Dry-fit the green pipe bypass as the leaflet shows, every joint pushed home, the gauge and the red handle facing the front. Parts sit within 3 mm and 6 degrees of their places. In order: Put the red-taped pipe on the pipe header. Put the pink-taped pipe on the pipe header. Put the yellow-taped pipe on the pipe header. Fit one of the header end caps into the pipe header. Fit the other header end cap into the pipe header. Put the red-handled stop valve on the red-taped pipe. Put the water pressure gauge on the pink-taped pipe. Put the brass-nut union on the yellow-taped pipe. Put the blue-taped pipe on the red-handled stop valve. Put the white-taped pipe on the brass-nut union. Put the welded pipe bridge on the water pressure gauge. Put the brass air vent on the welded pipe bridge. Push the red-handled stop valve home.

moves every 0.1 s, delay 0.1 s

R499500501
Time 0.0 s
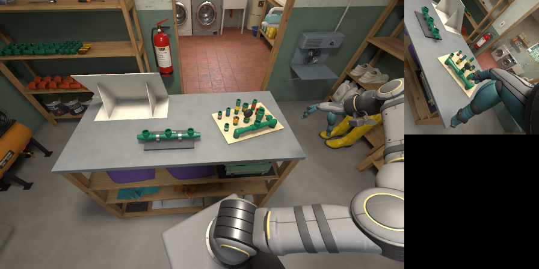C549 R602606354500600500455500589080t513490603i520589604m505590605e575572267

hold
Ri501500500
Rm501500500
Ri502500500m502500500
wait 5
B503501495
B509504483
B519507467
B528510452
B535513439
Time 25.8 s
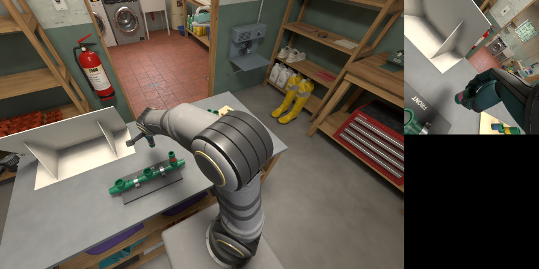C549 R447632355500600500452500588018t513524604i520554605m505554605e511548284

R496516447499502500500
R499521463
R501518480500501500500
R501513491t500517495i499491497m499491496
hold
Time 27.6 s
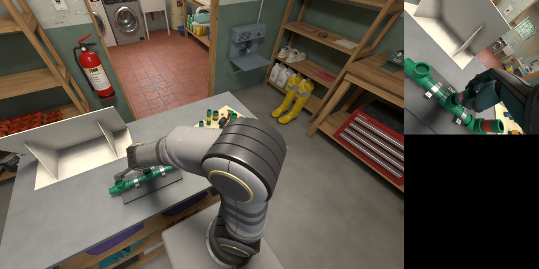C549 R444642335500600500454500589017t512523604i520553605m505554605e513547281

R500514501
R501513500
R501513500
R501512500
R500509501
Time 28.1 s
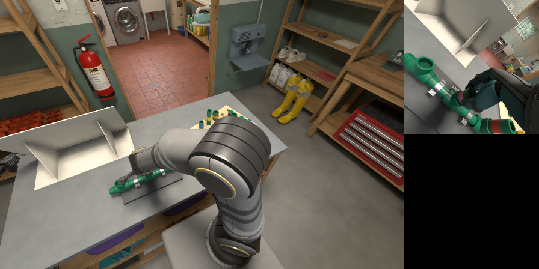C549 R444648334500600500454500589017t512523604i520553605m505554605e509548282

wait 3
Rt501513496i499494498m500494498
R501501501t500505499i500498499m500498499
Rt500499500i500501500m500501500
Rt500499500i500501500m500501500
R500500501t500498500i500502500m500502500
R500498501t500498500i500502500m500502500
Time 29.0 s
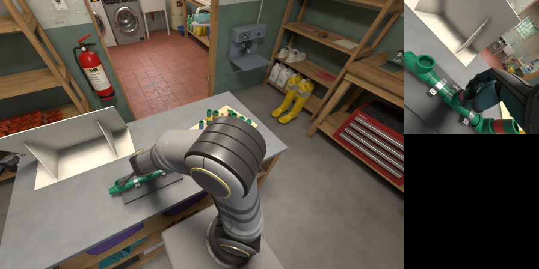C549 R444649335500600500454500589021t512521604i520555605m505555605e508548282

R500488501t500495500i500507500m500506500
R500477503t501494500i500508500m500508500
R500466514500501500500
R500462528
R503465546
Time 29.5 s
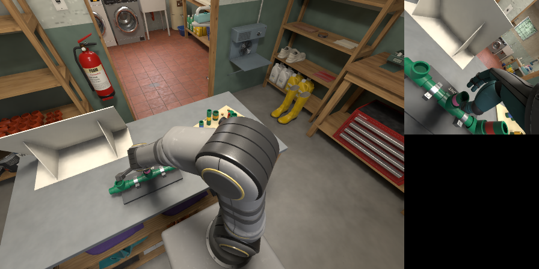C549 R444641337500600500455500589035t512515604i520563605m505563605e511548281

R506471558500501500500
R512478566i500501501m501500501
R517483569500501500500
R523486568500501500500
R528488567501501500500
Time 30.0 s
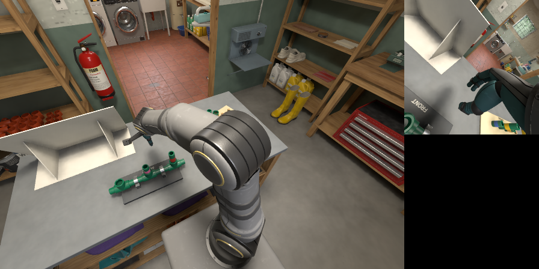C549 R448631361500600499456500590037t513515604i520564606m505564606e510549286

R534490564501501500500
R538492562501501500500
R543493559
R547495556500501500500
R550496552
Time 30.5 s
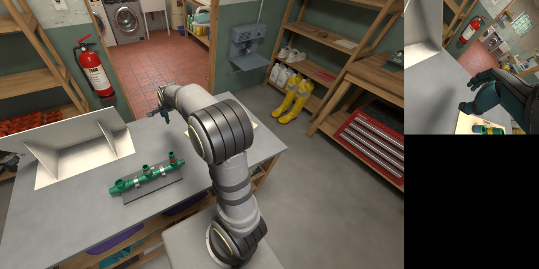C549 R462627386500600500457500591037t513515604i520564606m506564606e507552297

R553498549501501500500
R556499546501502500500
R559502543
R560505539
R562509536500501500500
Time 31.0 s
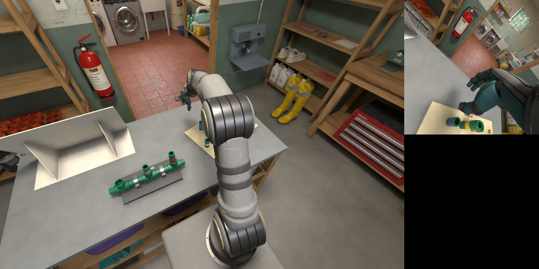C549 R484627406500600500459500591037t513515604i520564606m506564606e512556309

R560516532500501500500
R557522527
R542527519501501500500
R527526511501501500500
R513519505
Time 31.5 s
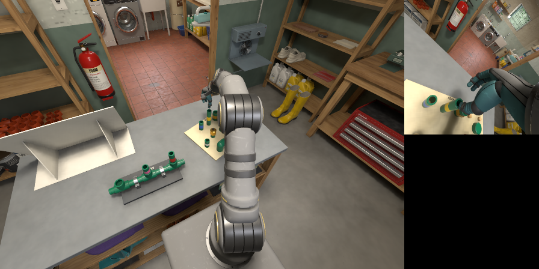C549 R507635417500600500460500592037t513514604i520564606m506564606e520564319

hold
R502504501
hold
hold
hold
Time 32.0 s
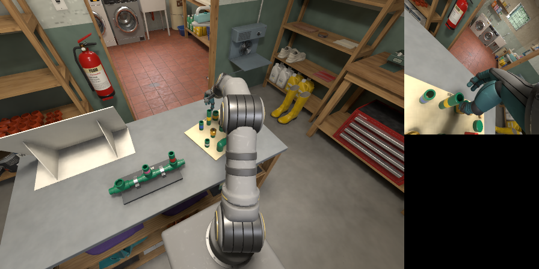C549 R509639418500600500461500592037t513514604i520564606m506564606e522565322

hold
hold
hold
R500499499
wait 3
R500510500
R500520500
R500528499
R500530500t500503501i500496500m500496500
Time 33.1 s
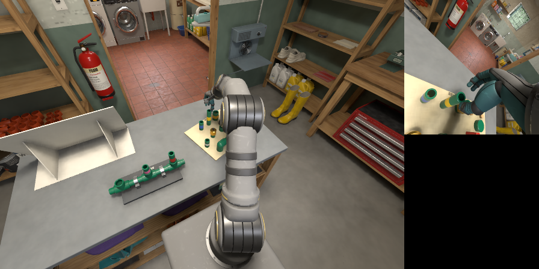C549 R509641418500600500461500592037t513514604i520564606m506564606e522566322

R500529500t500505501i500494500m500494500
R500526500t500505500i500494499
R500518500t500505500i500493500m500494500
Rt500505500i500494500m500494500
R500503500t500505500i500495500m500494500
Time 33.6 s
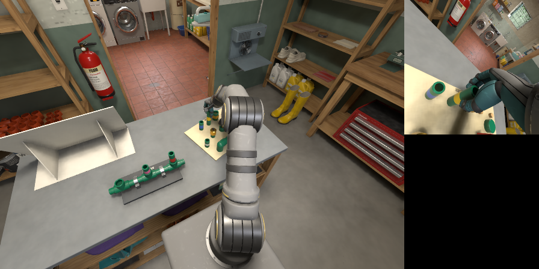C549 R509652418500600500461500592026t513519605i520558605m506558606e523569325

Rt500505500i500494500m500494500
Rt500505499i499497499m500498499
Rt501512496i499494498m499495497
Rt502519494i498492497m499492496
Rt502520493i499491497m499491496
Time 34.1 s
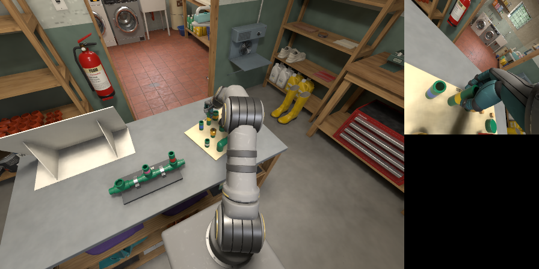C549 R509653418500600500461500592019t513522605i520554606m505553606e524570326

R500494500i498489497m500491496
R500483500
R493469497
R480459493
R464457486
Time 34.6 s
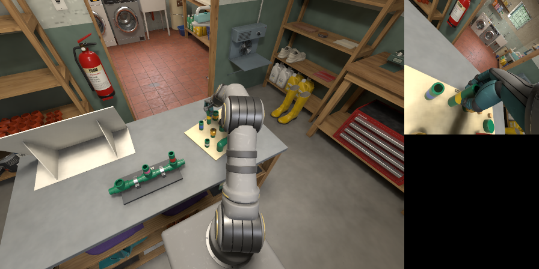C549 R508649418500600500461500592017t513523604i520554606m505553605e523568324

R450462481499499500500
R442470475
R438477472
R437482469500499500500
R436485467
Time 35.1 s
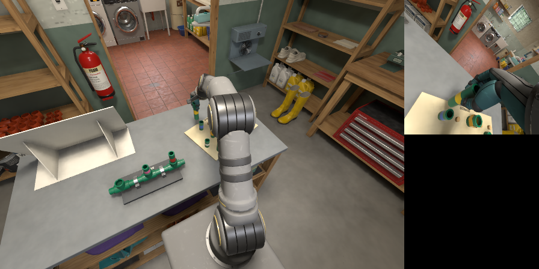C549 R489634410500600500460501592017t513523604i520554606m505553605e514560315

R437487465
R438488463500499500500
R440488461
R441489458
R443489456500499500500
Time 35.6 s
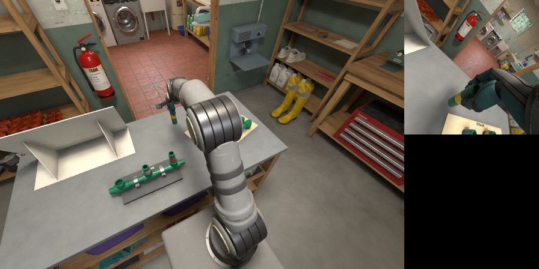C549 R463629395500600500459500591017t513523604i520554606m505553605e504556304

R445491453e484495473
R448490451499498500500e487495473
R450491448
R454490445
R457491442500499500500
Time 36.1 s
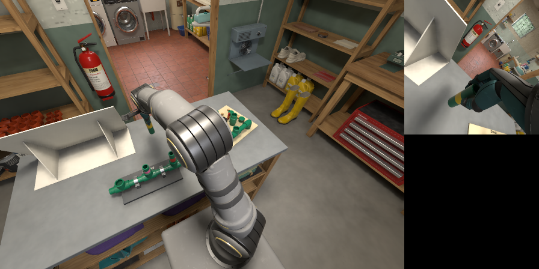C549 R441625376500600500457501590017t513523604i520554606m505553605e499553293

R461492439
R466494437
R471496434500499501500
R476498432
R482504431t501518495i498489496
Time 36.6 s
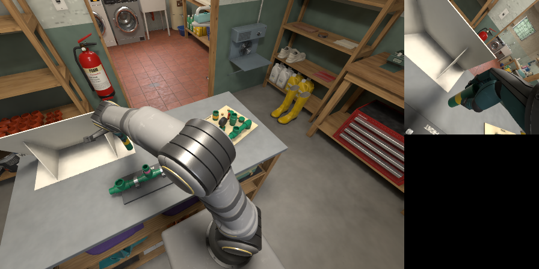C549 R425622350500600500456500590017t513523604i520554606m505553605e499551283

R488512433499499500500
R494519444
R498523461
R500521479
R501514491t501520493m500492497
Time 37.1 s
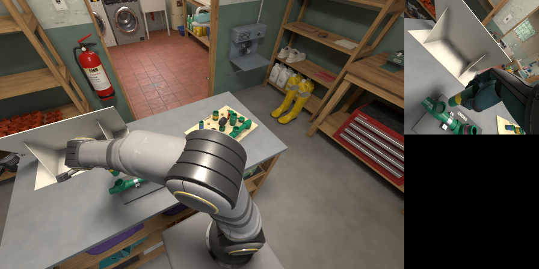C549 R419627325500600500455500590018t512523605i520553605m505553605e502550278

R501507497
R501502500
hold
hold
hold
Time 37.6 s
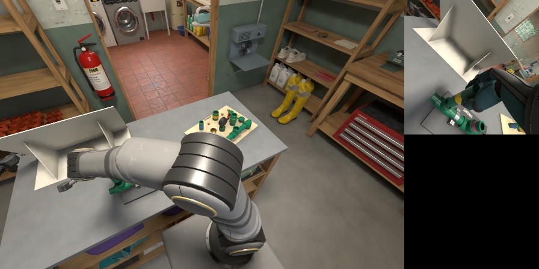C549 R419631322500600499455501589017t511523604i520553605m506553605e501550277

hold
hold
R501500502t503519494
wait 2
R501499502
hold
R501499501
hold
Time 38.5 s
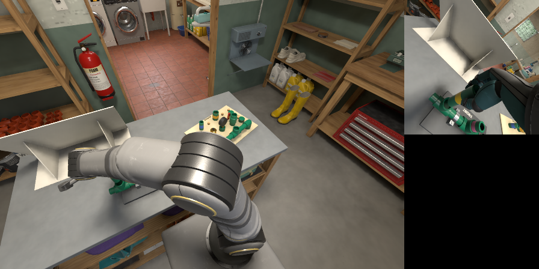C549 R420631323500600499455501589017t512523604i520553605m506553605e501550277

R501503500501500500500
R502509499
R502514499502500501500
R502515499
R501514500
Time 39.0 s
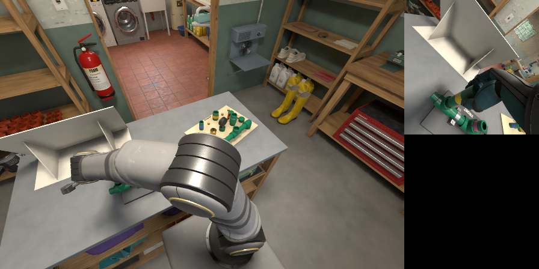C549 R420634322500600501455499589017t512523604i520553605m506553605e500550277

R501513500
R501513501
R501513501
R501510501
R501506501
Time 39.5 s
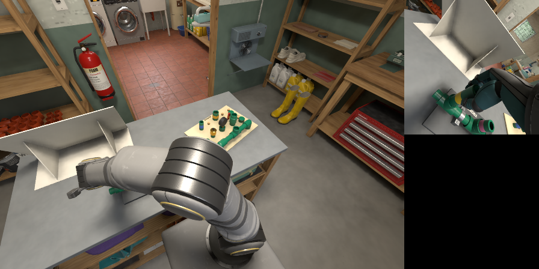C549 R420639322499600501455498589017t512523604i520553605m506553605e498551276

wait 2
Rt502514496i499492498m499493498
R501501501t501505499i500497499m500498499
Rt500499500i500501500m500501500
Rt500499500i500501500
R500500500t500498500i499502500m500502500
R500498500t500498500i499502500m500502500
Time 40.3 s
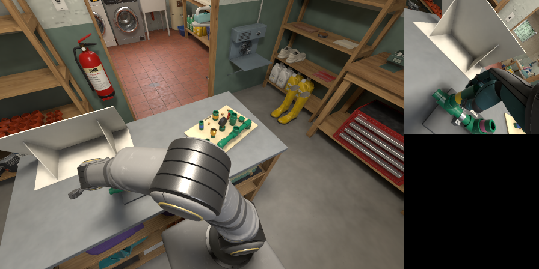C549 R420640322499600501455498589021t512521604i520555606m505554605e497551276

R501488500t500495500i500507500m500507500
R501478501t500498500i500503500m500504500
R501467504t500494500i500507500m500508500
R500463509499501501500t501491500i500509500m500509500
R499466524499503503500t501492500
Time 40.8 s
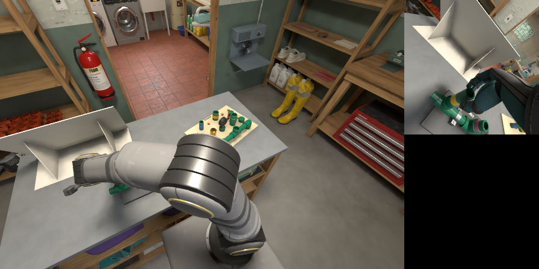C549 R420633323499600501455498590033t512516604i519562606m505562605e500550277

R499473542499505505500
R503484558500506506500
R507493566500507507500
R514500569500507508500
R520503569499507508500
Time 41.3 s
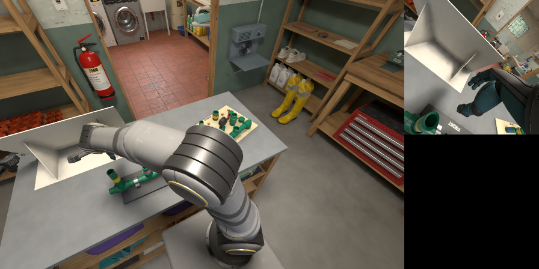C549 R421625341492600501462496593046t513510604i520569606m505568605e501550280

R527504567500507508500
R532505565500507508500
R538506562500507508500
R542505559500507508500
R546505555500508508500
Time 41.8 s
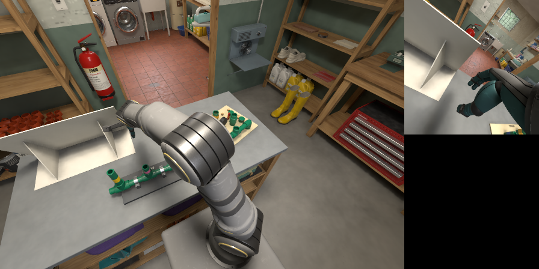C549 R432627368481598501472494596046t513510604i520569606m505568605e499552289

R550504552500508508500
R553504549499508508500
R556503547499507507500
R558503544499507507500
R560503541500507507500
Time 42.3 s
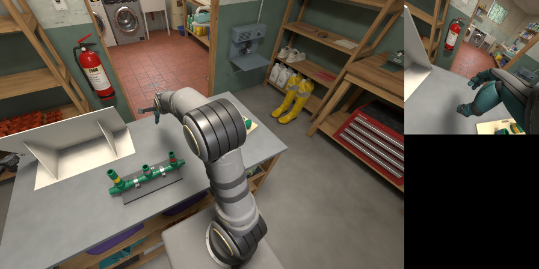C549 R452628389471596502483493598046t513510604i520569606m505568605e505553299

R562503538500507508500
R564503536500507508500
R565503534500508508500
R566503532499508508500
R567504529499507507500
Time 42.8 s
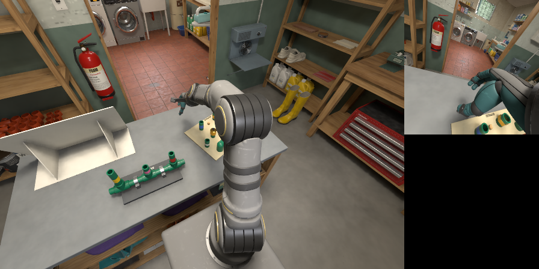C549 R477630404461592505494492600046t513510604i520569606m505568605e518555308

R567504528499507507500
R568505526500507507500
R568506525500508508500
R568507524500508508500
R568508523499508508500
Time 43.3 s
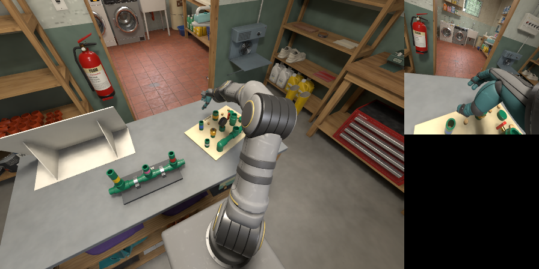C549 R504632416452587509505493600046t513510604i520569606m505568605e533560314

R567510522499507507500
R568512521499507507500
R567515521500507507500
R566518521500507508500
R563524521500508508500
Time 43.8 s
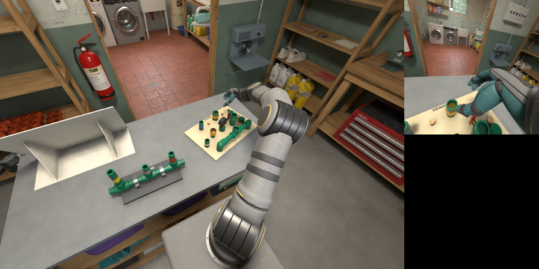C549 R532636425444582513516496599046t513510604i520569606m505568605e545570320

R558531521500508507500
R544540522500507507500
R529546521500507506500
R510543517500506505500
R497534512500504503500
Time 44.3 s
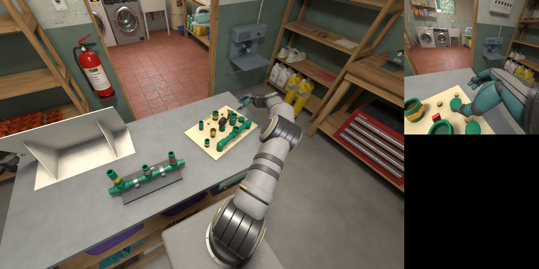C549 R551651434437576518526499597046t513510604i520569606m505568605e553590328

R492521507500502502500
R494511504500501501500
hold
hold
hold
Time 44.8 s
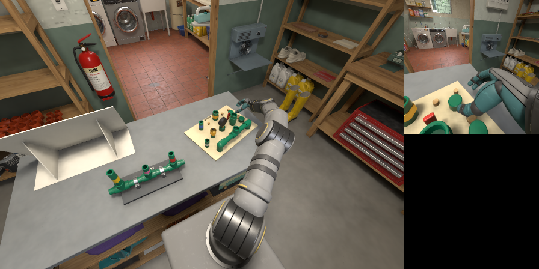C549 R550658436436574520529500596046t513510604i520569606m505568605e553598331

hold
hold
R499499499
R499499498
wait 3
R495507501
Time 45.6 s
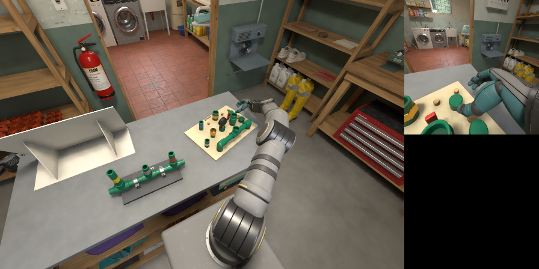C549 R549658436436574520529499596046t513510604i520569606m505568605e553597331

R491514501499501500500
R486519503
R485520504t500504500i500497500m500497500
R485518504t500506500i500495500m500495500
R487516504m500495500
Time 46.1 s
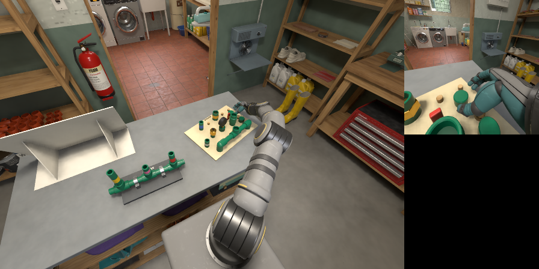C549 R545664437436574519529500596044t513511604i520567606m505567605e552599332

R491510502t500505500i500495500m500495500
R494506501t500504500i500494500m500495500
Rt500504500i500494500m500495500
Rt500504500i500494500m500495500
R499500500t500499500i500499500m500495500
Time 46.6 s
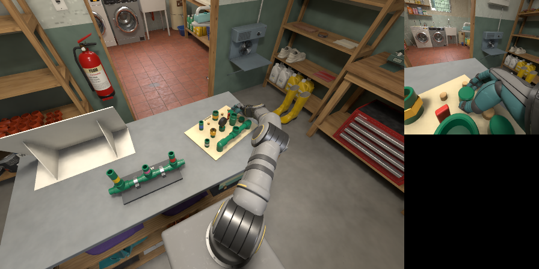C549 R542667438436575520530500596031t513517605i520560606m506560605e551602333

Rt500503499i500497499m500498499
Rt500511498i500493498m499496498
Rt501520495i499490497m499493497
R500494500t501515497i499493498m500495498
R500484500i499493498
R497468500500499498500m500495498
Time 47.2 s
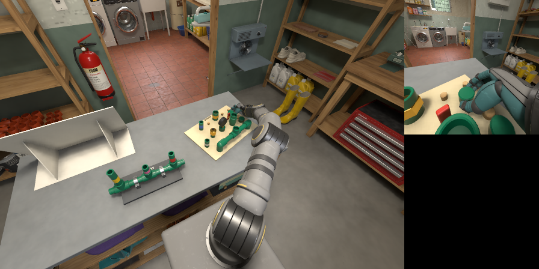C549 R542667438436574520529500596028t512518604i520558605m505558605e551602333

R493452500501496496500
R484442500501494493500
R474438499501493491500
R462442496500492490500
R452449492500492490500
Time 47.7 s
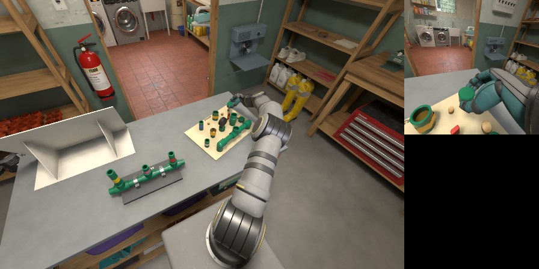C549 R538649438440578517524497597028t512518604i520558605m505558605e547589331

R444457487500492490500t502515497i499492499m500494499
R440464483500493490500
R438469479500493489500t502517496i498491498m500493498
R437473475500494489500t502514497m500494498
R437477471500494489500t502516496i498490497m500493497
